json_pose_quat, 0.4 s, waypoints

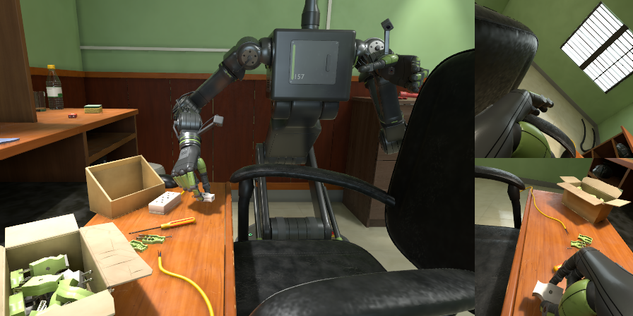R 401 -359 52, 15 39 -91, 93 -38 -1, 13, tips 15 27 124, 15 65 126, 6 45 63, -10 43 56, -22 42 51. L 459 70 377, 61 -76 -21, -77 -64 6, 96, tips 15 12 123, 21 -106 124, 4 -106 125, -13 -107 122, -28 -104 102. Camera 1155 -299 342, -97 4 -24, 4 100 1
{"right": {"position": [0.401, -0.359, 0.052], "rotation": [0.121, -0.811, -0.545, -0.175], "gripper": 0.013, "thumb": [0.015, 0.027, 0.124], "index": [0.015, 0.065, 0.126], "middle": [0.006, 0.045, 0.063], "ring": [-0.010, 0.043, 0.056], "little": [-0.022, 0.042, 0.051]}, "left": {"position": [0.459, 0.070, 0.377], "rotation": [0.289, 0.713, -0.312, 0.557], "gripper": 0.096, "thumb": [0.015, 0.012, 0.123], "index": [0.021, -0.106, 0.124], "middle": [0.004, -0.106, 0.125], "ring": [-0.013, -0.107, 0.122], "little": [-0.028, -0.104, 0.102]}}

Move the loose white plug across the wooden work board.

{"right": {"position": [0.391, -0.352, 0.023], "rotation": [0.130, -0.791, -0.573, -0.172], "gripper": 0.000, "thumb": [0.016, 0.036, 0.122], "index": [0.016, 0.056, 0.124], "ring": [-0.010, 0.043, 0.057], "little": [-0.021, 0.041, 0.052]}, "left": {"rotation": [0.289, 0.713, -0.311, 0.557]}}
